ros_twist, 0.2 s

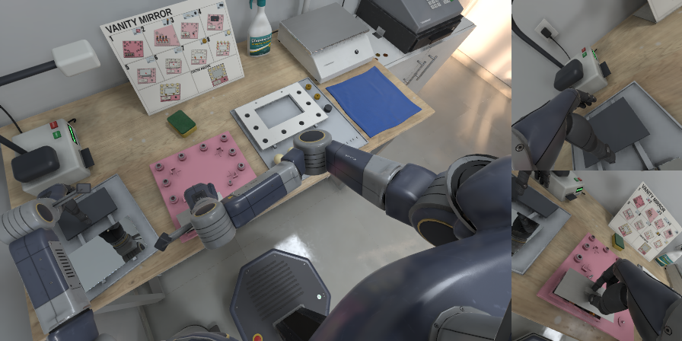R 385 137 962, -1 -1 -100, 100 0 -1, 0, tips 15 36 124, 17 56 126, 7 45 63, -10 43 56, -22 41 51. L 572 438 940, 0 -1 -100, -98 -18 0, 96, tips 15 12 123, 21 -106 124, 4 -106 125, -13 -107 122, -28 -104 102. Base. Camera 153 118 1611, 37 -24 -90, -49 -87 3

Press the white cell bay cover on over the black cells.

right_twist: {linear: {x: -0.003, y: 0.020, z: -0.077}, angular: {x: 0.00, y: 0.00, z: 0.00}}
right_gripper: {position: 0.000}
right_thumb: {thumb_x: 0.000, thumb_y: 0.000, thumb_z: 0.000}
right_index: {index_x: 0.000, index_y: 0.000, index_z: 0.000}
right_middle: {middle_x: 0.000, middle_y: 0.000, middle_z: 0.000}
right_ring: {ring_x: 0.000, ring_y: 0.000, ring_z: 0.000}
right_little: {little_x: 0.000, little_y: 0.000, little_z: 0.000}
left_twist: {linear: {x: 0.000, y: 0.000, z: 0.000}, angular: {x: 0.00, y: 0.00, z: 0.00}}
left_gripper: {position: 0.096}
left_thumb: {thumb_x: 0.000, thumb_y: 0.000, thumb_z: 0.000}
left_index: {index_x: 0.000, index_y: 0.000, index_z: 0.000}
left_middle: {middle_x: 0.000, middle_y: 0.000, middle_z: 0.000}
left_ring: {ring_x: 0.000, ring_y: 0.000, ring_z: 0.000}
left_little: {little_x: 0.000, little_y: 0.000, little_z: 0.000}
cmd_vel: {linear: {x: 0.000, y: 0.000}, angular: {z: 0.00}}
